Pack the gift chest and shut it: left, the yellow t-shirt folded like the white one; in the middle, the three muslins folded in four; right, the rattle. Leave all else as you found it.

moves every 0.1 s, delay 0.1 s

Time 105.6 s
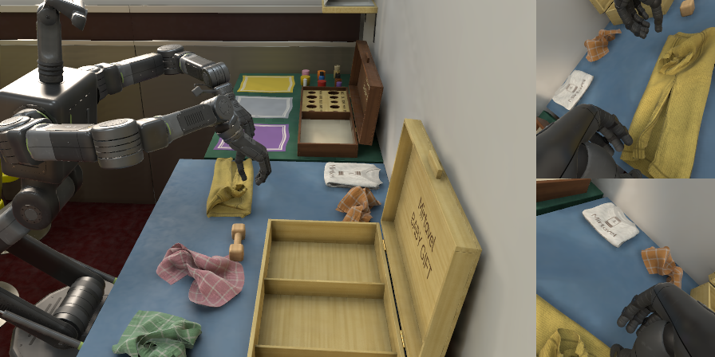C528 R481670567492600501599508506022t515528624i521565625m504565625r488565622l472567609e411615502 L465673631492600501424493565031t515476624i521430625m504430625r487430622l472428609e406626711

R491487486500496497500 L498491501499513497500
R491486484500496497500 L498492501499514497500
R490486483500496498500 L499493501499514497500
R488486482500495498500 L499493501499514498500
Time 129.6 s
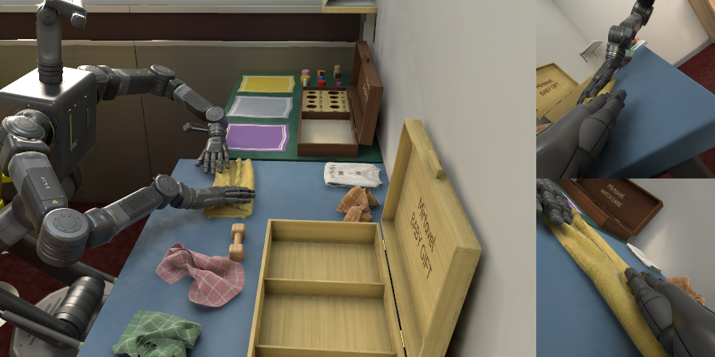C528 R460700565536591520580459544029t556604574i527643597m504653602r482645597l460622586e384657476 L446701627502591458497542590030t555396575i527357597m504346602r482355597l460378585e392648719

R500476499499499502500 L498479500
R500471497499500502500 L499476500500501501500
R498469496499500503500 L500474500
R497467493498500504500 L502474501501500500500
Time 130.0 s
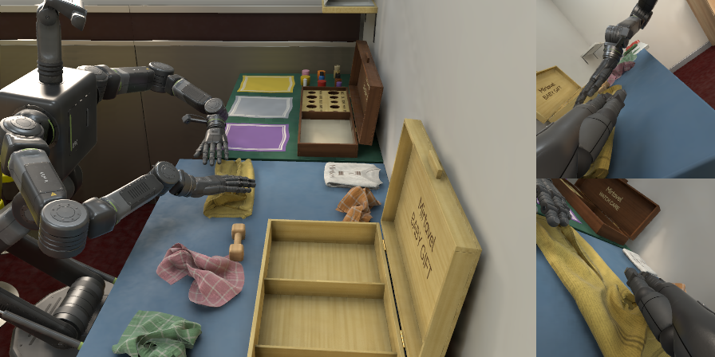C528 R460689564533593519581462545029t556604574i527643597m504653602r482645597l460622586e386650475 L446692628501591458497542590030t555396575i527357597m504346602r482355597l460378585e392645720

R495467491498500504500 L504476502503500500500
R493468489498500505500 L505477503504500500500
R492469486497500506500 L506477503504500500500e505487499
R490469483497500506500 L508479504505500500500
